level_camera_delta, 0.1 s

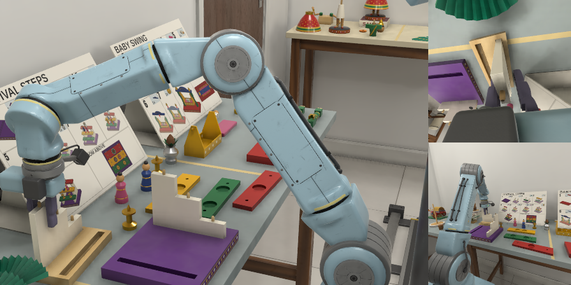R -288 518 931, 0 100 -1, -96 0 28, 23. Camera 617, 0 37 93, 100 0 0

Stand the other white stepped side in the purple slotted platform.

R500500500501500500477
